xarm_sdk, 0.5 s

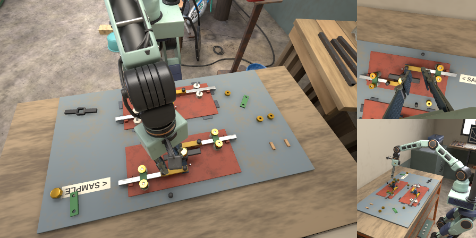R 711 -8 130, 14 7 -99, 42 -91 -1, 32. Base. Camera 863 -27 615, -51 12 -85, 20 98 2
arm.set_servo_cartesian([711.4, -8.0, 129.7, -179.5, -9.0, 24.8])
arm.set_gripper_position(199)
base.move(0.0, 0.0, 0.0)

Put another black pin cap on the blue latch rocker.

arm.set_servo_cartesian([773.4, -17.0, 77.3, -179.9, -11.7, 0.7])
base.move(0.0, 0.1, 0.0)
